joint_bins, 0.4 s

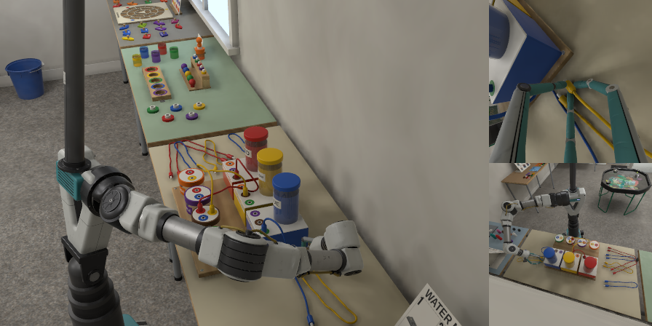R joints -41 103 22 82 -36 63 -103, 544 -414 15, 11 58 -81, -14 -80 -59, 14, tips 0 -15 198, 12 7 198, -10 6 197. Torso joints 202. Base. Camera -390 -1326 1224, 52 66 -54, 78 -63 -3

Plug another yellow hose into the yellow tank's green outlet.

161 121 128 133 110 150 152 1 128 132 127 121 124 124 135 125 125 128 128 128 128
